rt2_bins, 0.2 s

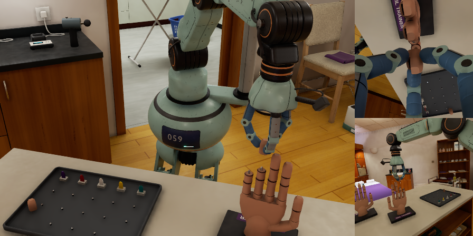R 526 292 276, 1 1 -100, 68 -73 0, 15, tips 0 -15 146, 14 8 146, -14 8 145. Base. Camera 1192 267 684, -85 -21 -48, -25 97 1

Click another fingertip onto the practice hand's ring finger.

0 127 129 120 129 130 132 254 128 128 128 128 128 128 128 128 128 128 128 128
